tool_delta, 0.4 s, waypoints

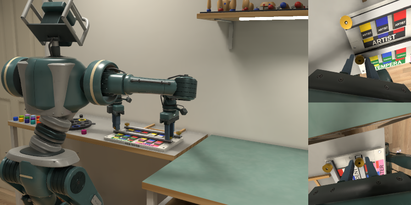R 76 460 1505, 1 100 0, -50 0 -87, 33. L -195 459 1667, 0 100 0, 48 0 -88, 33. Base. Camera 514, 0 19 98, 100 -1 0

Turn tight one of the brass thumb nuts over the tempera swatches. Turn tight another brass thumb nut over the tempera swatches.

R500500499500499389500 L499500500500500389500 B500500500
